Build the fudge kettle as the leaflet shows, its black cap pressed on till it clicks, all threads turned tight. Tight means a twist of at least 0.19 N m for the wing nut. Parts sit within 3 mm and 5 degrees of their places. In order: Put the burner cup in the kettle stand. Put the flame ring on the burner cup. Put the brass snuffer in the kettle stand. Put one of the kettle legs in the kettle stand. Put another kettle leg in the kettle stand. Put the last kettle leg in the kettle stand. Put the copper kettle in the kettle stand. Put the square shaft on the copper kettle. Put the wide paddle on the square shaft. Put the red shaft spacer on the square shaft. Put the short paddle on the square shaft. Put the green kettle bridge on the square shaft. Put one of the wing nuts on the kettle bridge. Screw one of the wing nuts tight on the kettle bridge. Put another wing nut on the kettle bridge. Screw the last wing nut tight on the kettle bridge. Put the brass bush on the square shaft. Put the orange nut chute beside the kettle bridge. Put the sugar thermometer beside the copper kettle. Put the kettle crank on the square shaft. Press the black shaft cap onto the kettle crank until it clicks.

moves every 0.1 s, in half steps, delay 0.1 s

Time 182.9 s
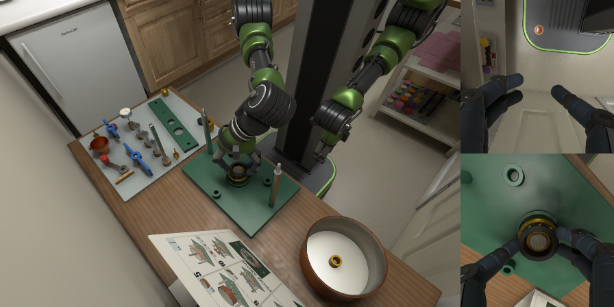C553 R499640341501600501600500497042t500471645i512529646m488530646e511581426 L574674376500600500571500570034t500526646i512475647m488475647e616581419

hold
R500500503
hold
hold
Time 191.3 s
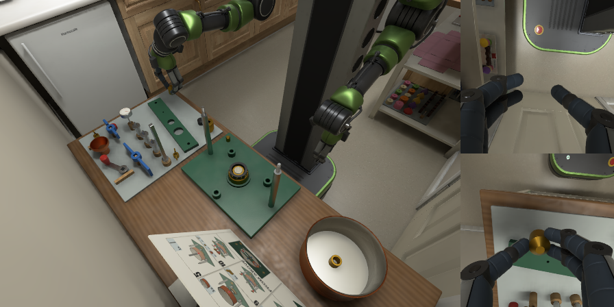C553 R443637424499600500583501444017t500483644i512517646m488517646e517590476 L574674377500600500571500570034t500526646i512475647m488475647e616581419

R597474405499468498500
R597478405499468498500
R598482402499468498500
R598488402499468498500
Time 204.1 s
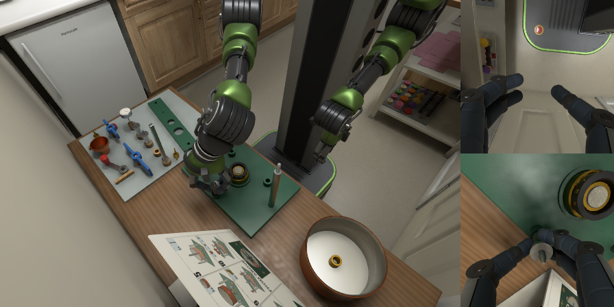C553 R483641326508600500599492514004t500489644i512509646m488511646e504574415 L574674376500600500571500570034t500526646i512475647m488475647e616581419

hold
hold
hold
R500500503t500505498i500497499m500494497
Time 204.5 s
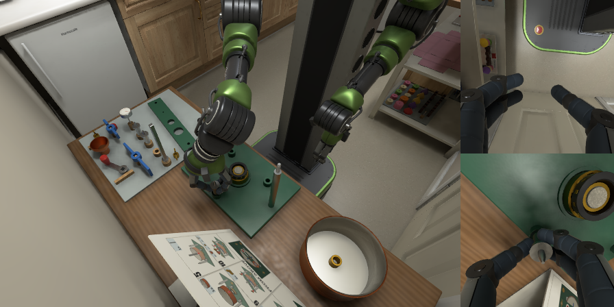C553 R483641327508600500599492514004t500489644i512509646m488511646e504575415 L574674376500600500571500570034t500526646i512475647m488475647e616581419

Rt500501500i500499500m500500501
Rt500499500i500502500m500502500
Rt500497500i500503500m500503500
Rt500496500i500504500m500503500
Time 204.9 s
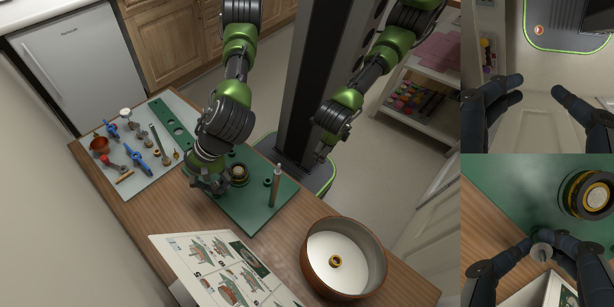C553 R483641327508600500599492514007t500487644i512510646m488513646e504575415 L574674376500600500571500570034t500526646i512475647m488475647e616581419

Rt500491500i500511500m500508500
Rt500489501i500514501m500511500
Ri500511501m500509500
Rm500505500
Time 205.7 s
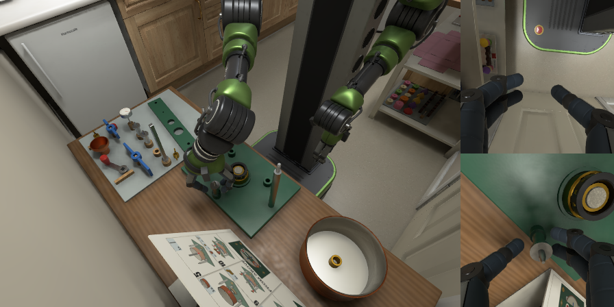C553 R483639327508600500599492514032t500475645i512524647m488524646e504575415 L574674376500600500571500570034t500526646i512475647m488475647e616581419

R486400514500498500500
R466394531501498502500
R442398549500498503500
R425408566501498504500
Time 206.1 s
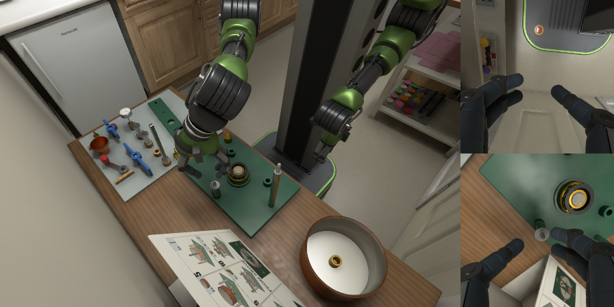C553 R480623329508600500599492515032t500475645i512524647m488524646e503576417 L574674376500600500571500570034t500526646i512475647m488475647e616581419

R411418575
R408426580501498504500
R404434581501498504500
R402446585501498504500
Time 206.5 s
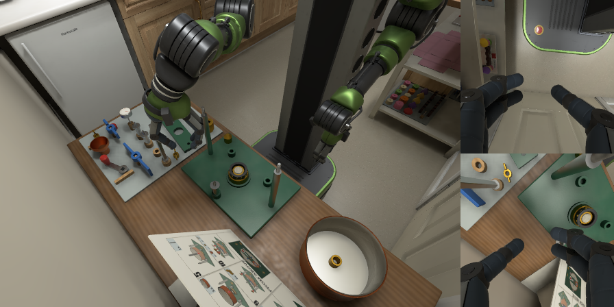C553 R465609342506600500599494516032t500475645i512524647m488524646e499579423 L574674376500600500571500570034t500526646i512475647m488475647e616581419

R398458587501500504500
R396478591500500506500
R395498589
R397522589500502506500
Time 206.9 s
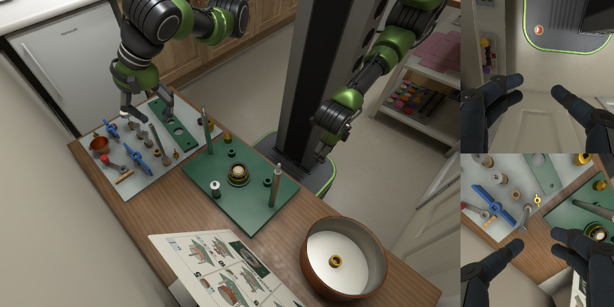C553 R447603356503600499599497517032t500475645i512524647m488524646e494582431 L574674376500600500571500570034t500526646i512475647m488475647e616581419

R401542587
R413568576501502504500
R430592562501502504500
R454604542
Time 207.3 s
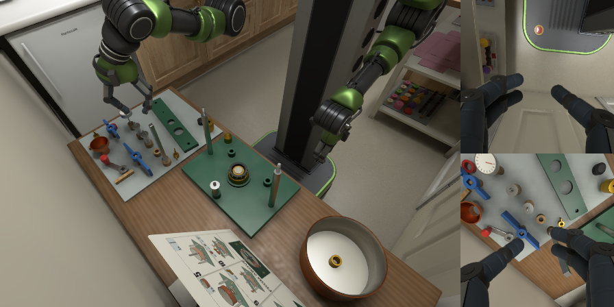C553 R431611370502600499599499516032t500475645i512524647m488524646e491585440 L574674377500600500571500570034t500526646i512475647m488475647e616581419

R477602522
R494580508
R500546503
hold
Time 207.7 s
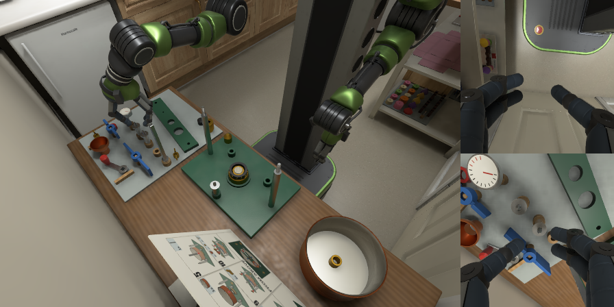C553 R426627374501600500599499515032t500475645i512524647m488524646e493587445 L574674377500600500571500570034t500526646i512475647m488475647e616581419

hold
hold
hold
hold
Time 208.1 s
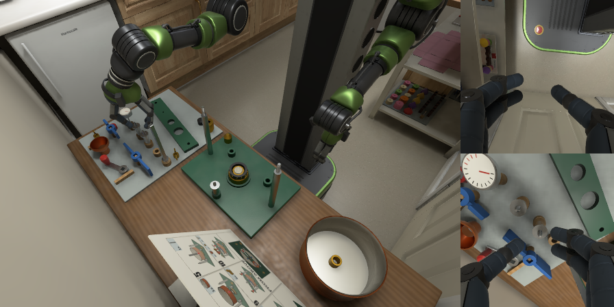C553 R426628374500600500599500515032t500475645i512524647m488524646e493587446 L574674377500600500571500570034t500526646i512475647m488475647e616581419

hold
R503498500
hold
hold
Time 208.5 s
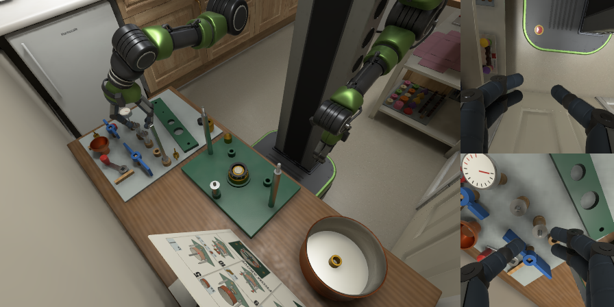C553 R426628374500600500599500515032t500475645i512524647m488524646e493587446 L573674376500600500571500570034t500526646i512475647m488475647e616581419

hold
R503518500
R502538499
R503558500
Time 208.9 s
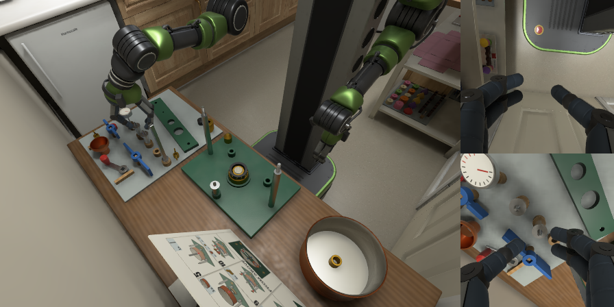C553 R426630374500600500599500515032t500475645i512524647m488524646e493587446 L573674376500600500571500570034t500526646i512475647m488475647e616581419

R503564500
R504558502498500501500
R501544502
R501526502
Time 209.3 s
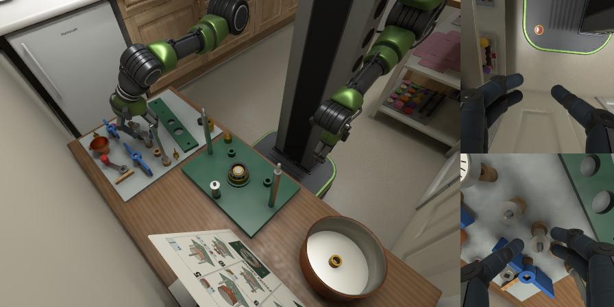C553 R426640374500600500599500515032t500475645i512524647m488524646e494587447 L573674376500600500571500570034t500526646i512475647m488475647e616581419

hold
hold
hold
hold
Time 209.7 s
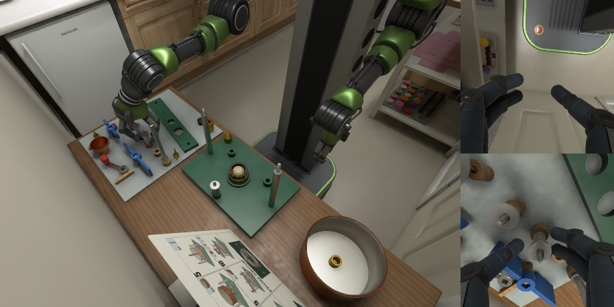C553 R426643374500600499599500515032t500475645i512524647m488524646e494588447 L574674377500600500571500570034t500526646i512475647m488475647e616581419

Rt500504500i500495500m500495500
hold
Rt500504500i500495500
Rt500504500i500495500m500495500
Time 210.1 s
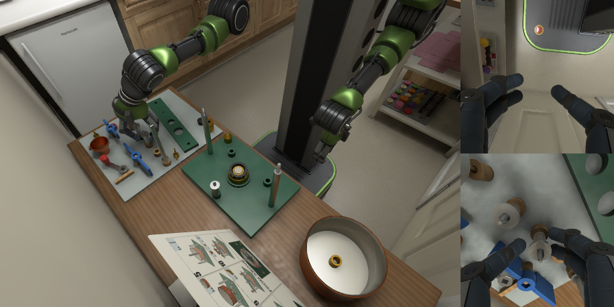C553 R426643374500600499599500515025t500478645i512521647m488521646e494588447 L573674377500600500571500570034t500526646i512475647m488475647e616581419

Rt500504500i500495500m500496500
Rt500504500i500495500m500495500
Rt500504500i500495500m500495500
Rt500504500i500495500m500495500
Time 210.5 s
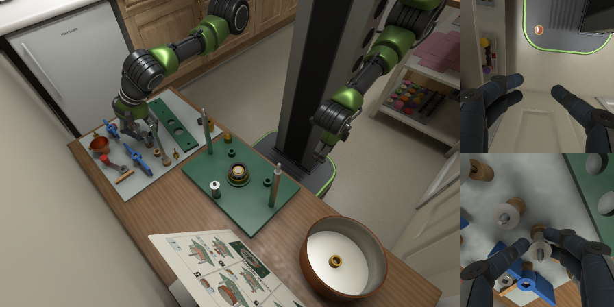C553 R426643374500600499599500515016t500483645i512515647m488516646e494588447 L573674376500600500571500570034t500526646i512475647m488475647e616581419

Rt500504500i500495500m500495500
Rt500504500
Rt500501499i500499499m500499499
Rt500506498i500495498m500496498
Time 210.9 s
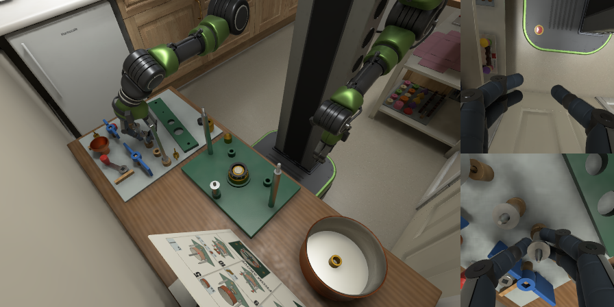C553 R426643374500600499599500515008t500486645i512511647m488512647e494588447 L574674376500600500571500570034t500526646i512475647m488475647e616581419

Rt500511495i500491496m500491496
Rt500513494i500490496m500490496
R501486502i500489496m500489496
R501466502
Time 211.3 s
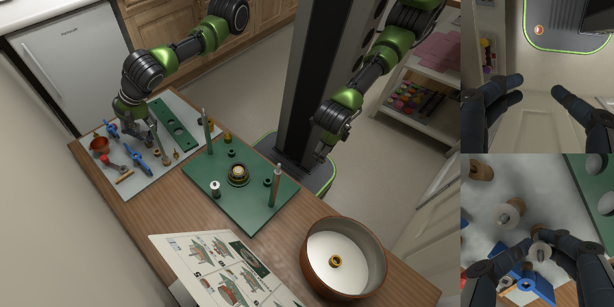C553 R426643374500600499599500515004t500489644i512509646m488511646e494588447 L573674376500600500571500570034t500526646i512475647m488475647e616581419

R507440499
R515418496t500511495i500491496m500489495
R534406487
R557400478500498500500
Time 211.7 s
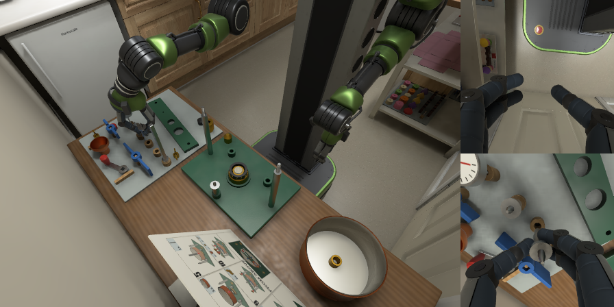C553 R428633373500600499599501515004t500489644i512509646m488511646e494588447 L573674377500600500571500570034t500526646i512475647m488475647e616581419

R578404471
R591410465502498499500
R598416461502498499500
R601420459502496499500
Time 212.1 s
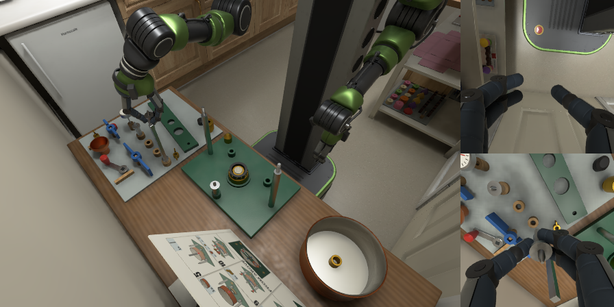C553 R440617368499600499599501516004t500489644i512509646m488511646e496587445 L574674377500600500571500570034t500526646i512475647m488475647e616581419

R604426459
R609432458499496498500
R612444455499494498500
R616456454
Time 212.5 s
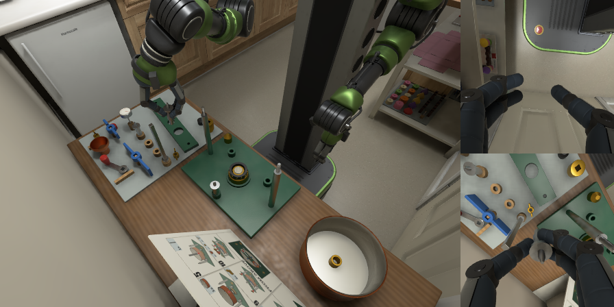C553 R458604360499600499598501518004t500489644i512509646m488511646e499586439 L574674376500600500571500570034t500526646i512475647m488475647e616581419

R620472453502494499500
R622490452
R622510452502496499500
R619528455499496498500
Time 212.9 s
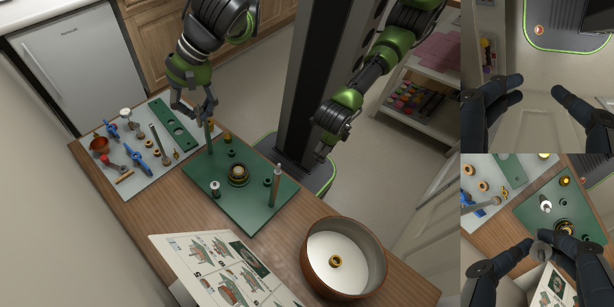C553 R479600351499600500598501521004t500489644i512509646m488511646e504584432 L574674376500600500571500570034t500526646i512475647m488475647e616581419

R614544456499496498500
R609558458
R605566461
R603570460
